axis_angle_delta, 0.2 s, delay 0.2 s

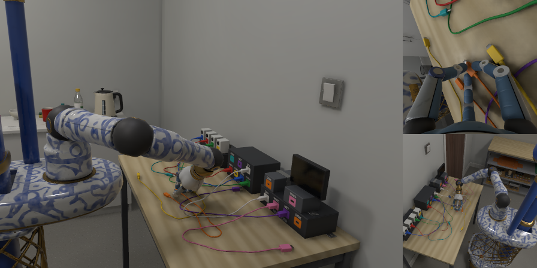R 432 -11 14, -18 68 -71, 18 -69 -70, 14, tips 0 -14 146, 15 4 145, -15 4 145. Base. Camera 59 -1051 547, 38 88 -27, 92 -39 4

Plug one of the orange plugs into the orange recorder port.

position: 0.0 0.0 0.0; rotation: -0.70 0.52 -0.49 0.1; gripper: 0.0; thumb: 0.0 1.1 -0.6; index: -1.6 -0.4 -0.8; middle: 1.6 -0.4 -0.8
base: 0.0 0.0 0.0
